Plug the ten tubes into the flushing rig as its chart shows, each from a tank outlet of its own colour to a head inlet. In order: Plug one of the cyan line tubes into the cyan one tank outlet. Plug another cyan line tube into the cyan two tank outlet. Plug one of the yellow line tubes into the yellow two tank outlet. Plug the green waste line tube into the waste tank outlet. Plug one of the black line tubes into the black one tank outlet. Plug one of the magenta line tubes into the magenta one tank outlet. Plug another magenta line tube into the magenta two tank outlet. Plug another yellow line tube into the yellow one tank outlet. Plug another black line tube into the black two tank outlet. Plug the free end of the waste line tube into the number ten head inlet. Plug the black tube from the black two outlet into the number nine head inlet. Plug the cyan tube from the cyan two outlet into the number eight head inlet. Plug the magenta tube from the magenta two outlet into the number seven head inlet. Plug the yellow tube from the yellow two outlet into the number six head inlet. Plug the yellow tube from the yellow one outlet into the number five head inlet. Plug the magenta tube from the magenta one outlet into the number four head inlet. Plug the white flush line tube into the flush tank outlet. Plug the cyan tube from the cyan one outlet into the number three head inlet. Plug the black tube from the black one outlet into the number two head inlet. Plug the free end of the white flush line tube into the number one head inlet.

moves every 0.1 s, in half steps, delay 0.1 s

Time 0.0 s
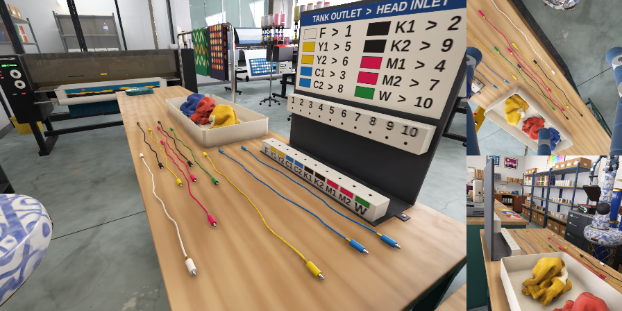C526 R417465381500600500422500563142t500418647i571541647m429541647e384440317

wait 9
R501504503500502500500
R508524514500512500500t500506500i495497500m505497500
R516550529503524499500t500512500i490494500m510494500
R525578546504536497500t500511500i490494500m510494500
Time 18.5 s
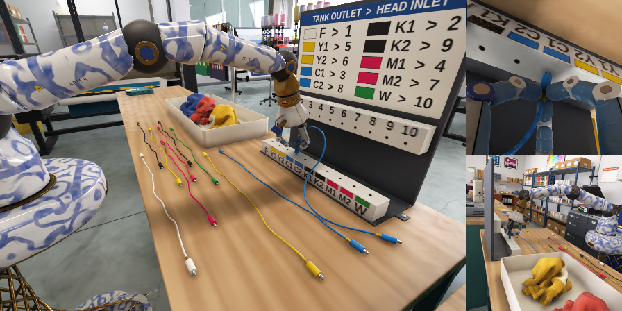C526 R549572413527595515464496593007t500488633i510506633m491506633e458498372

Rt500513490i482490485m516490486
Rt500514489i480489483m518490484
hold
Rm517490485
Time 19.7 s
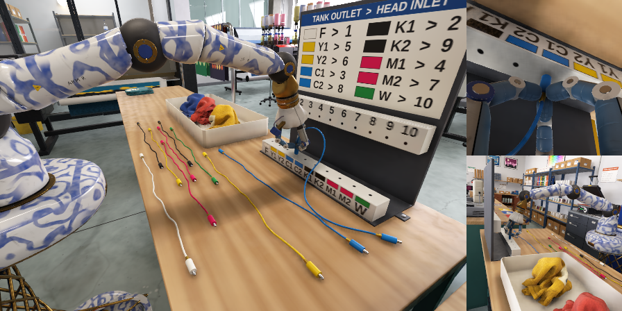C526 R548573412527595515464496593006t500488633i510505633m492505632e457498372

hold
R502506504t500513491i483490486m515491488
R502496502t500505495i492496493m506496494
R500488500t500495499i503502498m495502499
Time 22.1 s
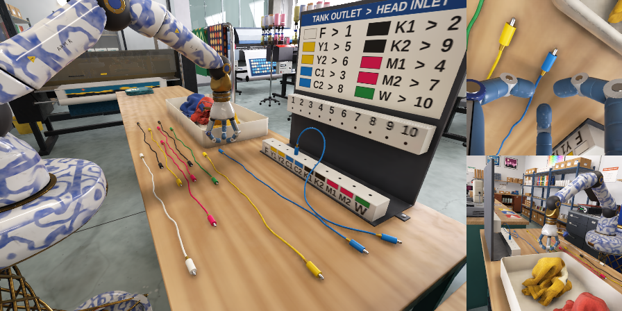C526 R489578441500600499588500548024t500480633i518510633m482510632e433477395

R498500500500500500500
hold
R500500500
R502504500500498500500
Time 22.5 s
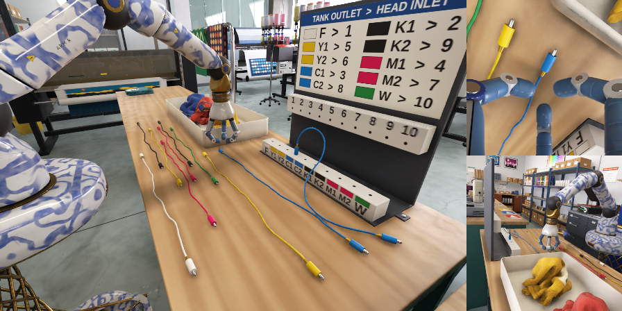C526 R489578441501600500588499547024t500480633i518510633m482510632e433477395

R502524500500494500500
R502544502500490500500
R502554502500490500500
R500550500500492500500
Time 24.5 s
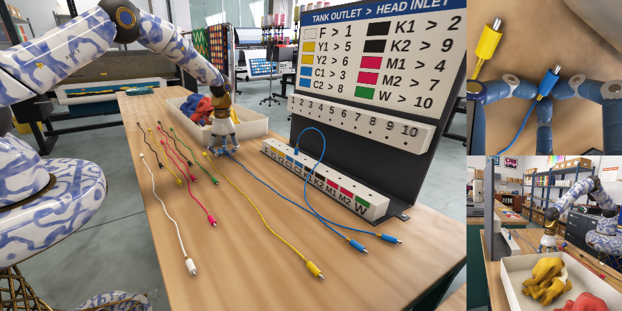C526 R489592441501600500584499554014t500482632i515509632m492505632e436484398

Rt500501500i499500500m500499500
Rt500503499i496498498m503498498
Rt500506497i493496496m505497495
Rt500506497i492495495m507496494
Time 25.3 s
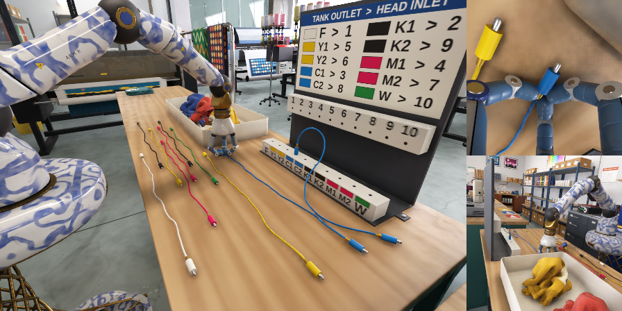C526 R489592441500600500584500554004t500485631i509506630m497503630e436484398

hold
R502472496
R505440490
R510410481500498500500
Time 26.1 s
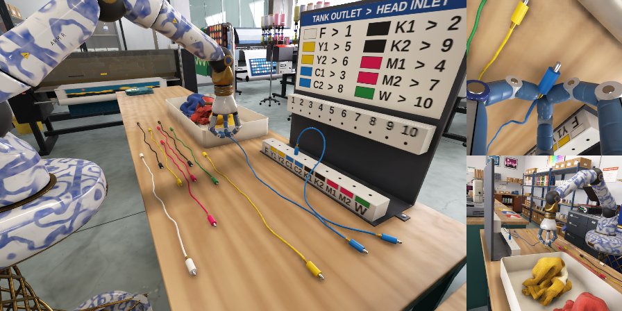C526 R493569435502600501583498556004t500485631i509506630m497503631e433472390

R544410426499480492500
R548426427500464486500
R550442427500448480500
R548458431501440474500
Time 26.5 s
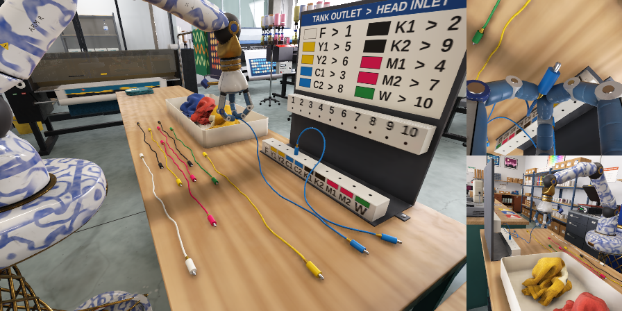C526 R503551420509600502572492569004t500485631i509506630m497503630e430462379

R547468433501438472500
R549472433503438470500
R553474435505440468500
R558486444508442465500
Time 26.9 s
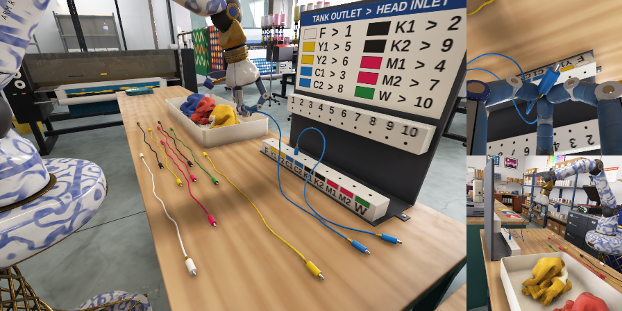C526 R514543405526596512531480593004t500485631i509506630m497503630e427455366

R567504457508444461500
R583532481511448455500
R594556504516456449500
R599570517516470445500t500506497i495497497m506495496
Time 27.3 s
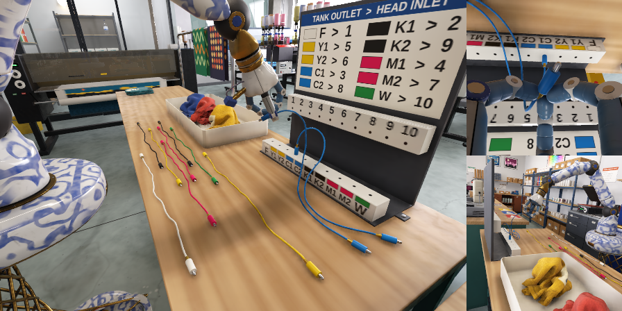C526 R529543397543585532485472595004t500485632i509506630m497503630e432457351

R596572520516484445500
R589572530513496451500
R581568535510504459500
R561558535507504475500
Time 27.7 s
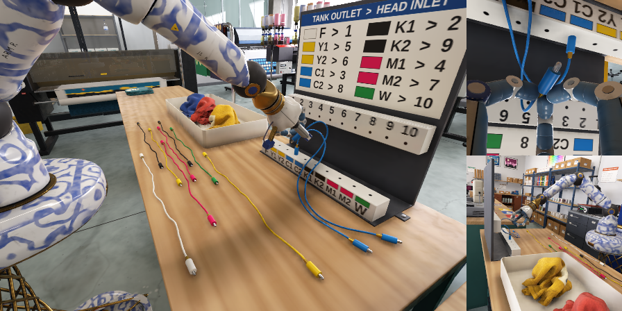C526 R550558402564561546461474588004t500486632i509506630m497503631e450476338

R542540525
R521520514
hold
Rt500505497i496497498m505496496
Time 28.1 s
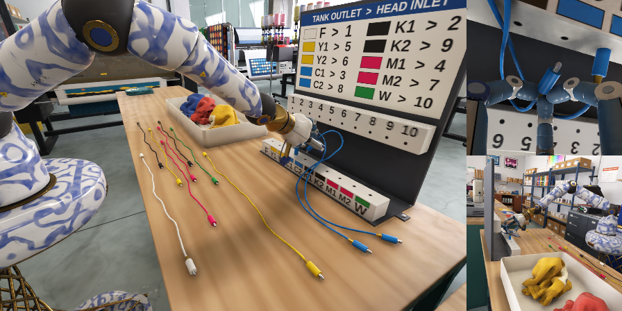C526 R560566407571553547460476588004t500486632i509506630m497503631e457489340

Rt500505498i497498499m504497497
R500502502
Ri497497498
Rm504496497
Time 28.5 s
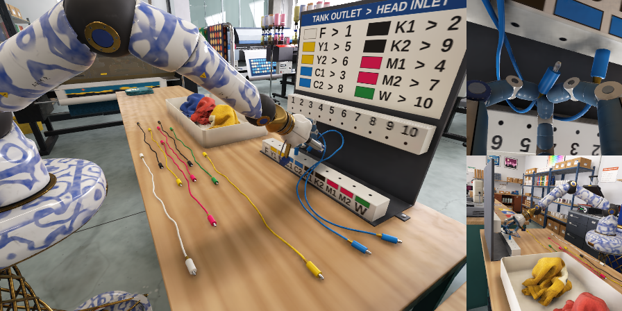C526 R560566407571552546460476588004t500486632i509507631m497503632e457489340

R500502502
hold
R500500500
hold
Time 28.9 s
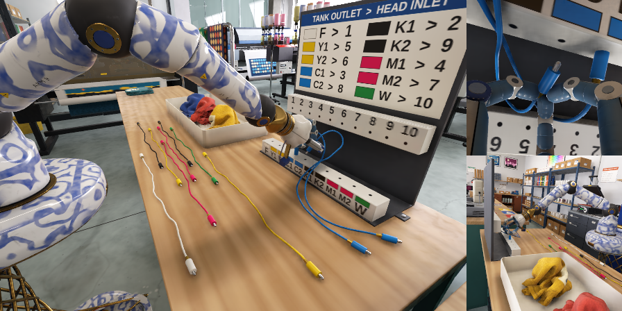C526 R560567407571552546460476588004t500486633i510506631m497503632e458489340

hold
hold
hold
R498506498
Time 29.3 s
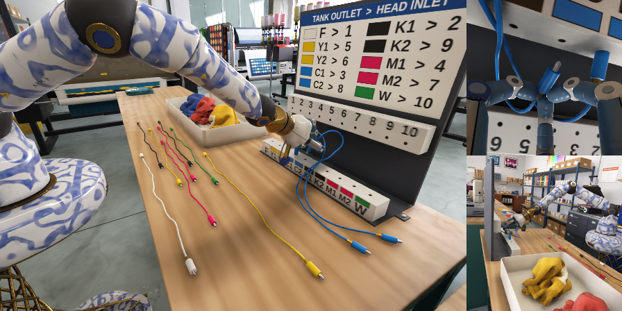C526 R560567407571552547460476588004t500486633i510506631m497503632e458489340

R498512496
R498514496
R500514498
R500514498
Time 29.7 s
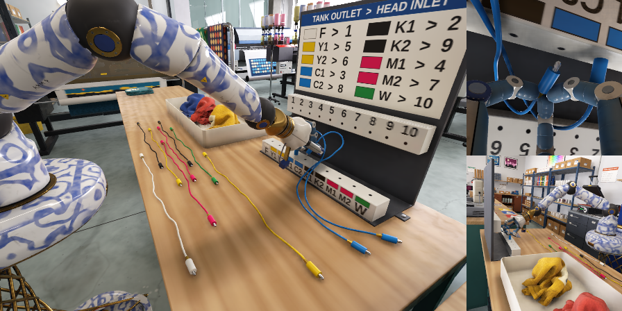C526 R560569407571552547460476588004t500486633i510506631m497503632e458491340

R500512498
R498510500
R498508500
R494504499497500506500
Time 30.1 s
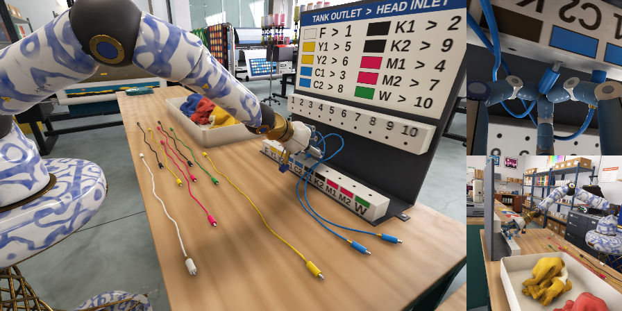C526 R559571407571552547460476588004t500486633i510506631m497503632e459493339

R490500499495500512500
R486498500490500515500t500506497i495496497m506495495
R484496500488500517500t500507496i495496496m507495494
R482498498488500519500i494496496m507494494
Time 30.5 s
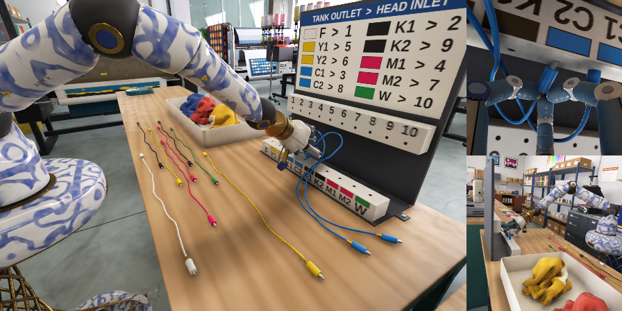C526 R558571406568558545461477589004t500485633i509506631m497503632e458489343

R482500498488500519500t500508495i494496496
R482502498490500517500
R482504500490500515500
hold
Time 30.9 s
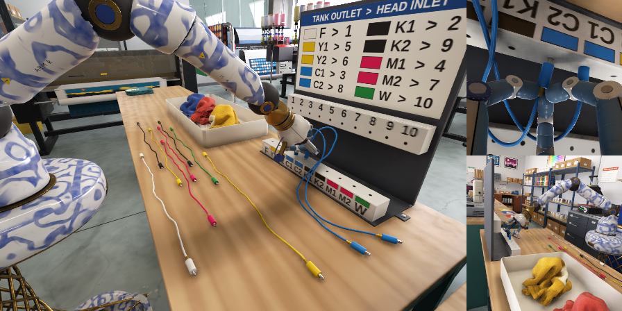C526 R555570405560569540464480591003t500485633i509505630m498503631e455483351

hold
hold
hold
hold
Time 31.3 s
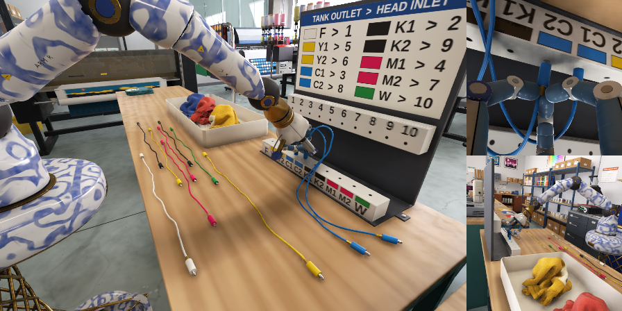C526 R554570405558572538464481591002t500486633i509505630m498503631e454482353

R496510504
R496516504
R498520504
R498522504500500504500
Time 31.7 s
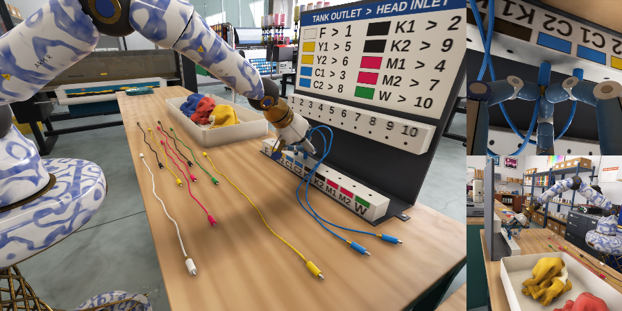C526 R554571405558572538465481592002t500486632i509505630m498503631e454482353

R498526504
R496528504
hold
R496520504
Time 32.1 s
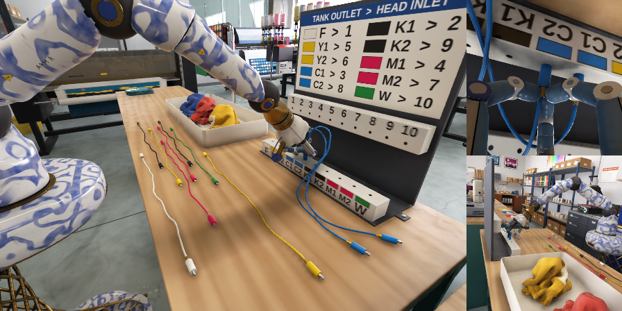C526 R554572405558572537465481592002t500487631i509506630m498503631e455483354

hold
hold
R496512504t500504499i496497498m505495496
R498504502t500499500i501500500m497500499
R498496502t500495501i506503501m488505501
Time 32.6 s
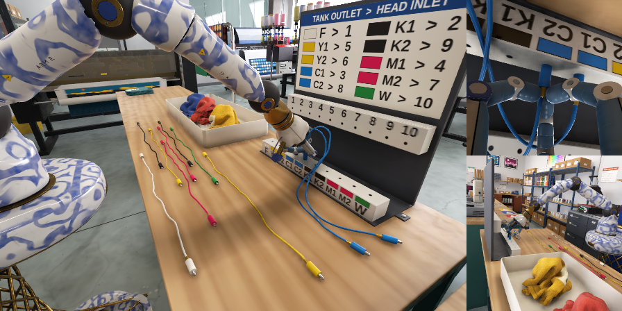C526 R554572405558573537465481592002t500487631i509506631m498503631e455483354

R498486500t500493502i508504502m486506501
R492478495t500493502m488506502
R485474488t500497501i504502501m494503501
R466462480502502502500
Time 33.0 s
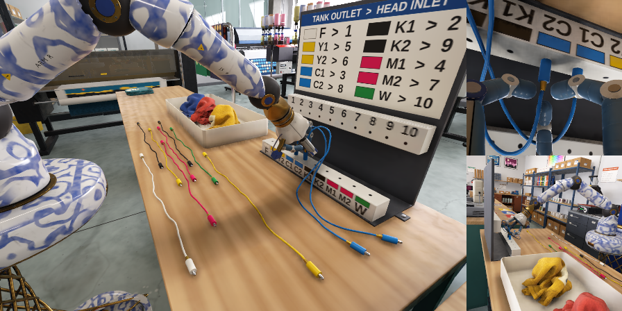C526 R553570405557573537465481592020t500481633i515509632m485509632e453481353

R441450473505506511500
R410454474509518527500e440424498
R389472484513528544500e434426517
R379486503516538554500
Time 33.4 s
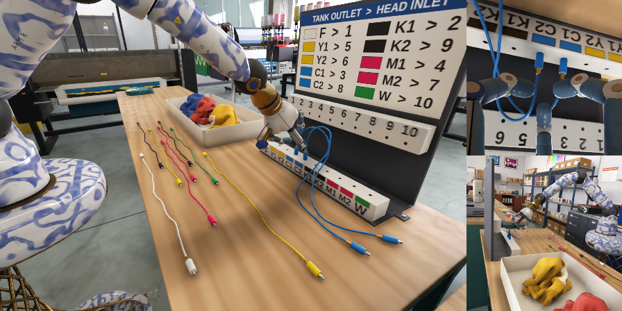C526 R541561400553576537473475593024t500480633i517510633m483510633e445468350

R379496521514542556500
R386510546508546553500
R394520565503548551500
R399524576497550546500
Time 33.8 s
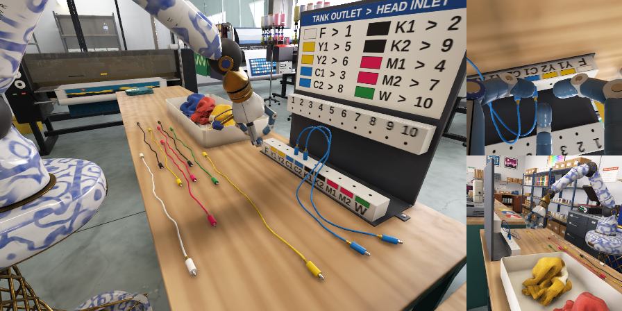C526 R515560404533589532513462592024t500480633i517510633m483510633e432458359

R401524578492552541500
R401526580488554537500
R401528578484556535500
R408538573481558530500
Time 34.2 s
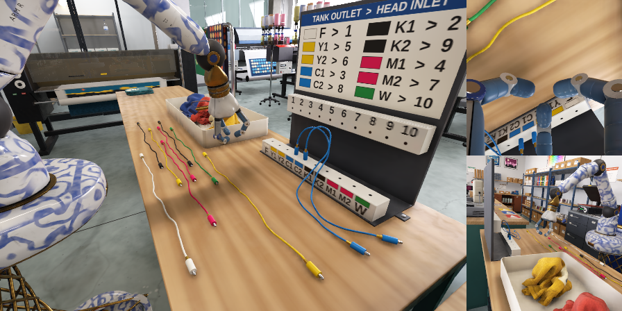C526 R494566419515597519556476579024t500480633i517510633m483510633e425458377

R419548564480556522500
R443548546482544514500
R465542526489530509500
R485526510493516505500
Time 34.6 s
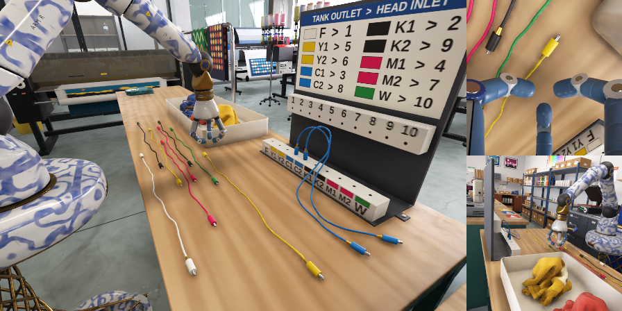C526 R477575432503600502585497553024t500480633i517510633m483510633e420464394

hold
hold
hold
hold
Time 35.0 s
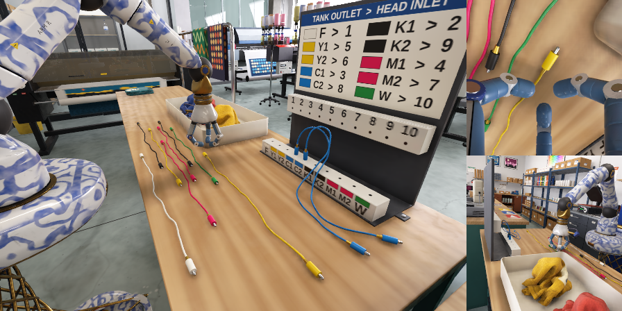C526 R475578433500600499588500547024t500480633i517510633m483510633e420467397

hold
R500498500
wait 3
R500524500502504500500
R500548500502506500500
R502556502502506500500
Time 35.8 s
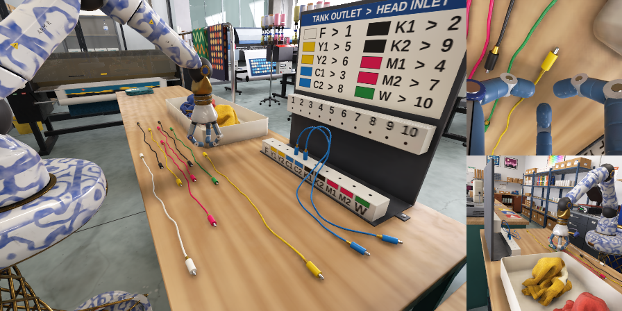C526 R475580433500600500589500546024t500480633i517510633m483510633e420467397

R502552502
R500540500
R498526500
R500510500
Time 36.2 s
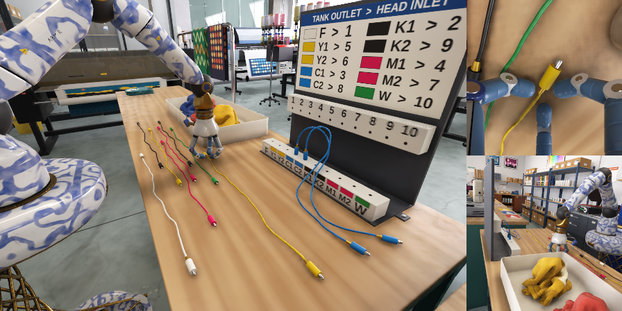C526 R475591434500600501590500544024t500480633i517510633m483510633e424473400

R500504500
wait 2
Rt500505500i496498500m504498500
hold
Ri496498500
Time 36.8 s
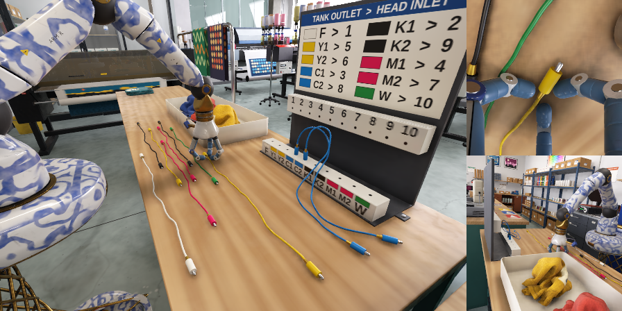C526 R475592434500600501590499544022t500481632i516509632m484509632e424473400

Rt500503501i496498501m504498501
Rt500503501i496498501
Rt500498500i501500500m504498500
Rm504497500
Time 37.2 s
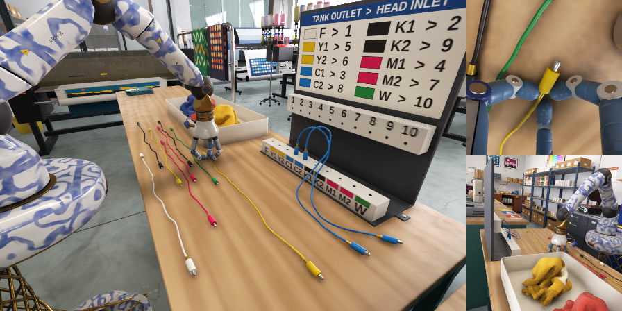C526 R475592434500600501590499544012t500486633i512507633m488507633e424473400

Rm505497500
hold
Rm504498501
Rt500500501m504498501
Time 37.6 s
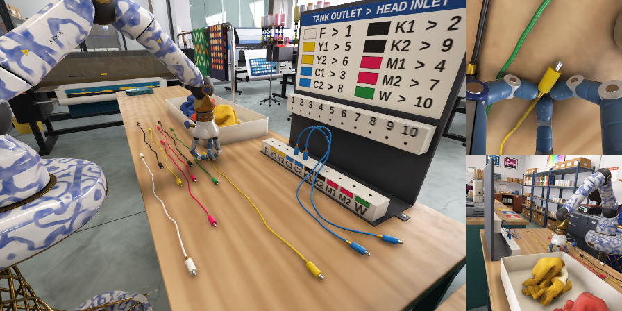C526 R475592434500600501590499544011t500484632i513508632m493504632e424473400

hold
Rm504498500
Rm504497500
Rt500502500i498499499m502499499
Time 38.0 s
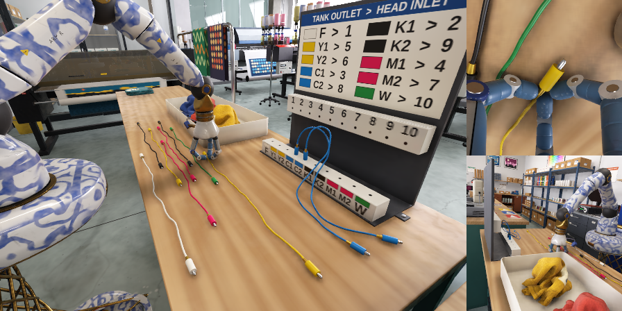C526 R475592434500600501590499544008t500484632i514508632m496503632e424473400

Rt500505498i494497497m504497496
Rt500507497i491495495m506496494
hold
hold
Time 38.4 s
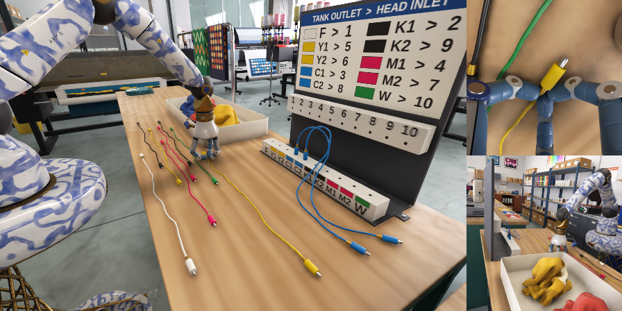C526 R475592434500600501590499544003t500486631i510506631m498502631e424474400

Rt500505498m507495495
hold
hold
R510476497
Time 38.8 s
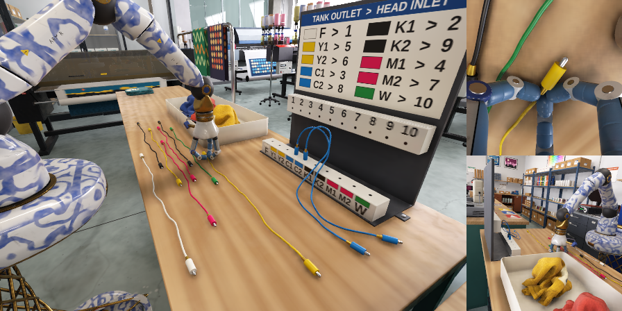C526 R475592434500600501590499544002t500487631i510506631m499502631e424474400

R523446496500498500500
R535418492498482500500i495497497m506496495e494476479
R547408489498462500500t500504498i496498498m505497496e503478474
R572424488498446498500i495497498m506496496
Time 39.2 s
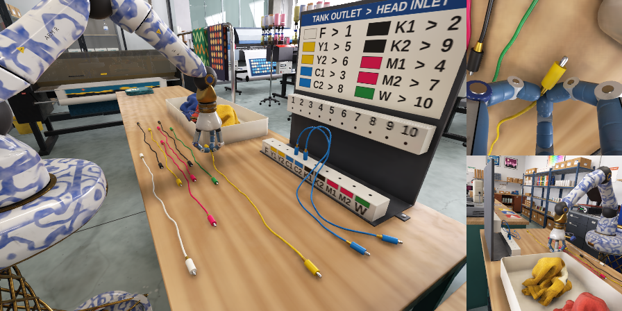C526 R479582433500600500587499548002t500487632i510506631m499502632e424470397

R594448482497436494500t500505498i494496497m506495495
R607464481497432488500t500506497i494496496m507495494
R605468481500436480500i493496495m508495493
R601470481501438470500t500506496
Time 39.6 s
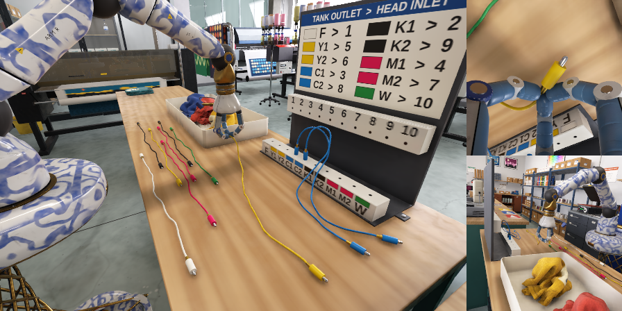C526 R497569430504600500558497581001t500487632i509506632m499502632e431472392

R594472482502442464500
R587474481503446458500
R580476483503448452500
R576478484502452448500
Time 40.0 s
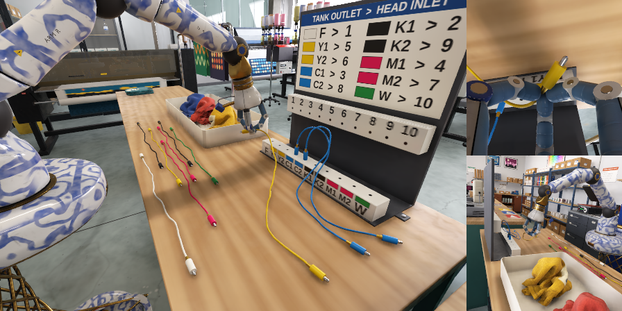C526 R519563426526596507517488598001t500487632i509506631m499502632e435471386

R574480486498456445500
R567490491496460441500
R561502498496464441500
R555522512494468441500
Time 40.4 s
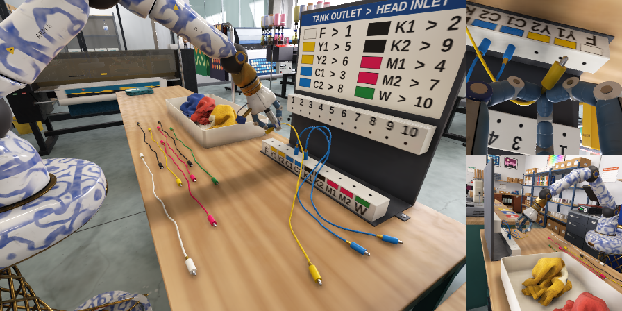C526 R535559423556580520479491597001t500487632i509506631m499502632e436468380

R550538521494474447500
R540538524496484465500
R530530519
R519518512
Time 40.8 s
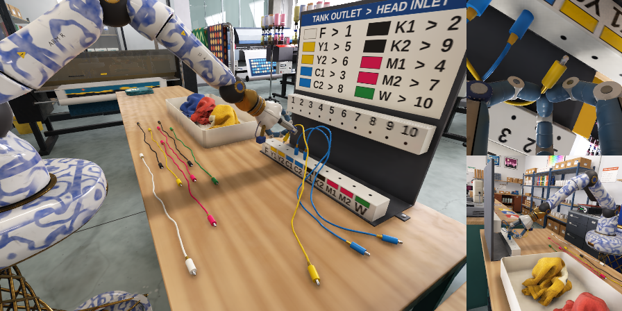C526 R547565427575559530459506591001t500487632i509506631m499501632e439477388

R506506505502500498500t500505498i495497497m507495495
Rm506496496
Rt500504498i496497498
Rt500505497i495497497
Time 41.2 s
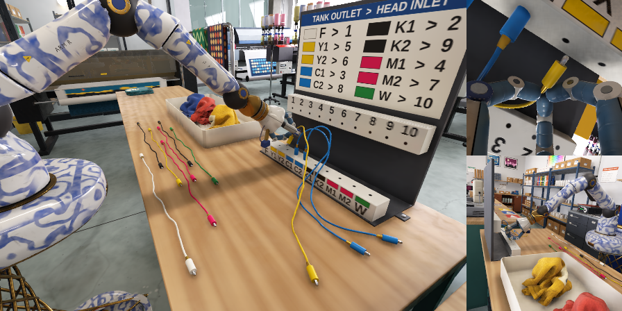C526 R549567428576557531459506591001t500487633i509506632m499502633e440480389

hold
R500500498
hold
hold
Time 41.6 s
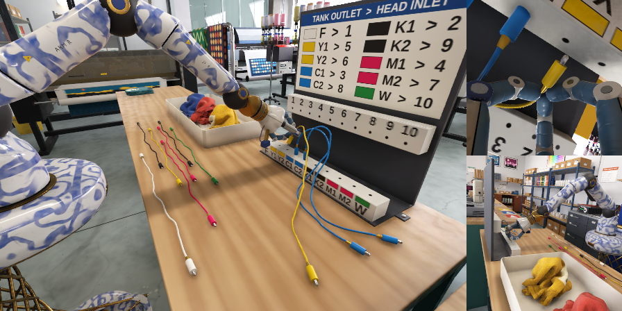C526 R549567428576557531459506591001t500487633i509506632m499502633e440480389

R501504494
R503508486
R503510486
R501510494
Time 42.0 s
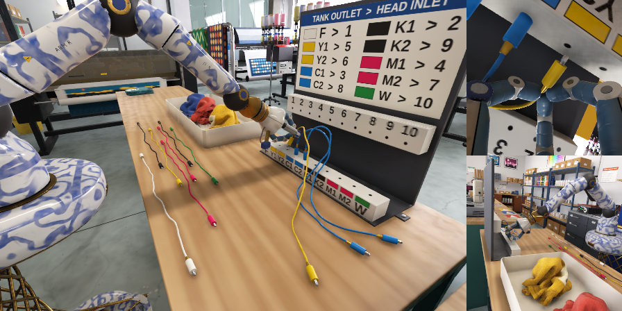C526 R550568427576557531459506591001t500487633i509506632m499502633e441481389

R498512500
R498510500t500506497i494496496m507495494
R496506498500500502500t500506496i493496495m508495493
R494502497497500508500t500507496m509494493
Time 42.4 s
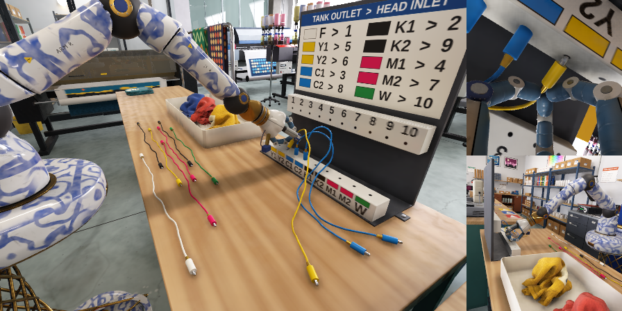C526 R550570426576557531459506591001t500487633i509506632m499502633e442482389

R488500495495500512500
R485500490494500515500
R483500490494500517500i493495495
R485502490494500517500
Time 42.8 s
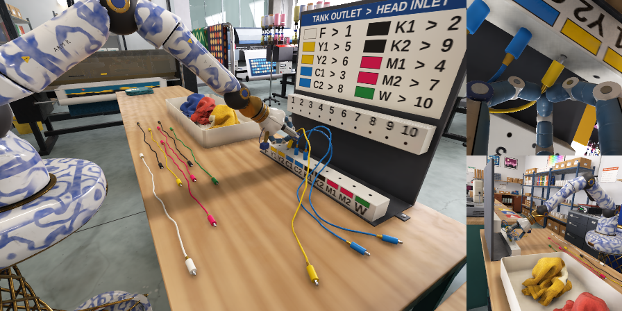C526 R548570425572563529459506591001t500488633i509506632m499502633e442479386

R487504493494500515500i494496496m508495494
R487504495495500513500t500504498i496498498m505496496
R490504495495500510500
hold
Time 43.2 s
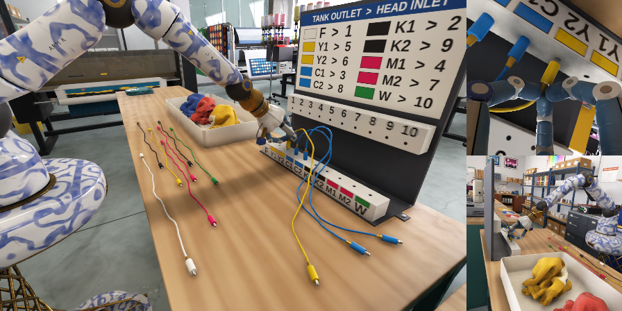C526 R545569424565571526458505591001t500487633i510505632m499501633e443477380

hold
hold
R498506500
hold
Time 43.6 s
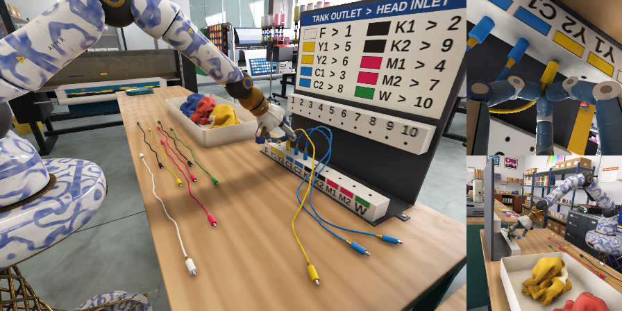C526 R544569423564573525458506591001t500487633i510505632m499501633e443476380

R500510500t500505497i495498497
R500516500i495497496m506496495
R498520498t500506496i494497495m507495494
R498522498i493496495m508495494
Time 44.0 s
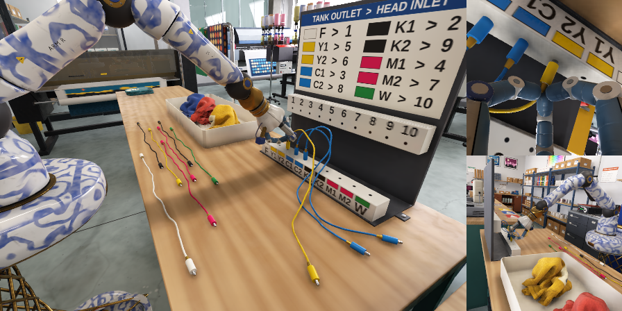C526 R544570424564572525458506591001t500487633i510505632m499501633e443477380

R500524500t500507496m508494493
R500524500i492496495m509494493
R498520500
hold
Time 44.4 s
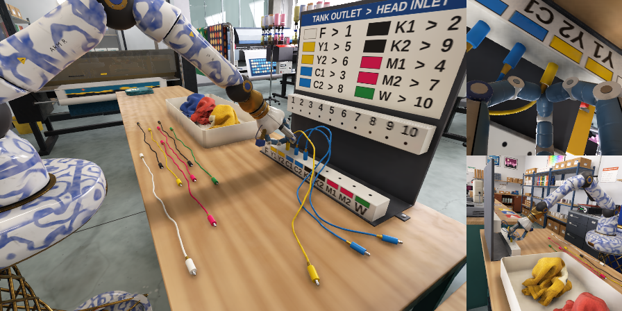C526 R544571424564572525458506591001t500487632i509505632m499501632e444478381

hold
R500510500i493496496m508495494
R500502500t500503498i498498498m501499497
R500494500t500497500i504502500m490505500
R496486498t500493501i508504501m484508501
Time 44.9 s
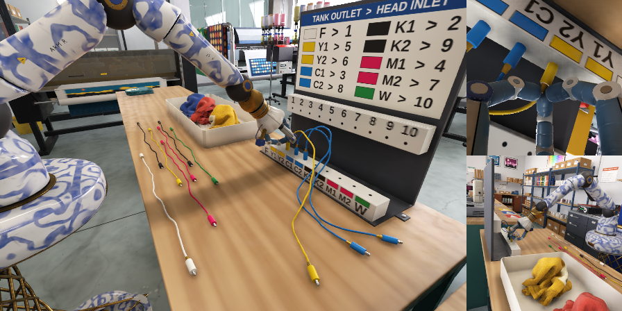C526 R544571424564573525458506591001t500487632i509505632m499502632e444478381

R488476495t500493501m484508501
R477470491500498500500i505503501m490505501
R453460485492492501500m497502500
R430454480482482500500
